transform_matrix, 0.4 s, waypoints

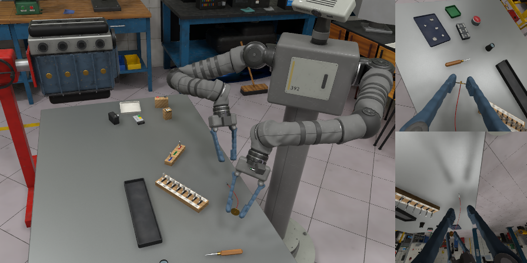R 455 -235 99, 50 34 -80, -63 77 -7, 32. L 711 -139 105, 54 -16 -83, 0 -98 19, 27. Camera 1464 -39 878, -80 -25 -55, -33 94 4
right matrix: -0.593 -0.632 0.499 0.455 -0.538 0.772 0.339 -0.235 -0.599 -0.067 -0.798 0.099; gripper: 0.032
left matrix: 0.844 -0.001 0.536 0.711 0.101 -0.982 -0.161 -0.139 0.527 0.190 -0.829 0.105; gripper: 0.027

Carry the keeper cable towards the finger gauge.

right matrix: -0.593 -0.631 0.499 0.458 -0.538 0.773 0.337 -0.235 -0.599 -0.069 -0.798 0.057
left matrix: 0.787 0.147 0.600 0.657 0.232 -0.971 -0.066 -0.126 0.572 0.190 -0.798 0.179; gripper: 0.021
